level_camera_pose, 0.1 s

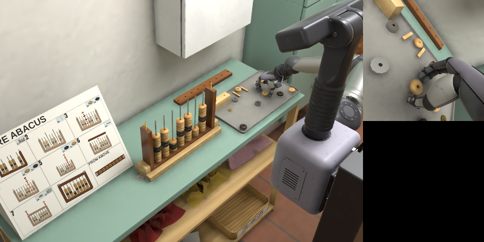R 338 1068 1381, 0 100 0, -69 0 72, 36, tips 12 15 105, 20 64 105, 5 63 105, -9 34 56. Base. Camera 1086, 0 66 75, 100 0 0
R585767595500600500431500572036t500500500i500500500m500500500r500500500 B500500500

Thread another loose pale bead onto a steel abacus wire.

Rr500500499
